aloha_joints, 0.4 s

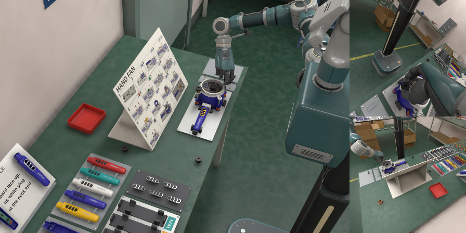R joints 77 78 -101 83 123 -84 -118, 377 -408 857, -4 -3 -100, -44 90 -1, 18, tips 14 29 124, 24 62 126, 6 63 125, -10 41 58, -21 41 52. Torso joints 709. Base. Camera 184 906 1963, 21 -66 -72, -94 -35 5
[1.336, 1.355, -1.754, 1.445, 2.147, -1.466, -2.067, 0.19, 0.014, 0.029, 0.124, 0.024, 0.062, 0.126, 0.006, 0.063, 0.125, -0.010, 0.041, 0.058, -0.021, 0.041, 0.052, 0.709, 0.000, 0.000, 0.000]

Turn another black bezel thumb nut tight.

[1.239, 1.612, -1.716, 1.692, 2.209, -0.890, -1.413, 0.03, 0.018, 0.044, 0.120, 0.022, 0.053, 0.123, 0.006, 0.057, 0.123, -0.010, 0.042, 0.056, -0.021, 0.041, 0.052, 0.709, 0.000, 0.000, 0.000]
